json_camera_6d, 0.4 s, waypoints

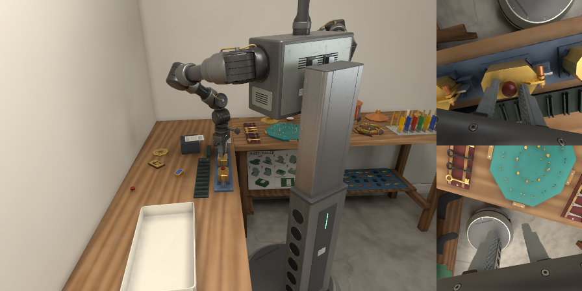R 420 -279 1636, 4 90 44, 87 -25 43, 40. L 22 42 1476, 4 90 44, -44 41 -80, 31. Base. Camera 762, -4 -90 -43
{"right": {"position": [0.420, -0.279, 1.636], "rotation": [-0.493, -0.361, 0.792, 0.869, -0.249, 0.427], "gripper": 0.040}, "left": {"position": [0.022, 0.042, 1.476], "rotation": [0.899, 0.156, -0.409, -0.436, 0.409, -0.802], "gripper": 0.031}, "base": [0.000, 0.000, 0.000]}

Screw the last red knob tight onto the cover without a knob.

{"right": {"position": [0.420, -0.279, 1.636], "rotation": [-0.493, -0.361, 0.792, 0.869, -0.249, 0.427], "gripper": 0.040}, "left": {"position": [0.017, 0.021, 1.464], "rotation": [0.915, 0.140, -0.378, -0.401, 0.415, -0.817], "gripper": 0.031}, "base": [0.000, 0.000, 0.000]}
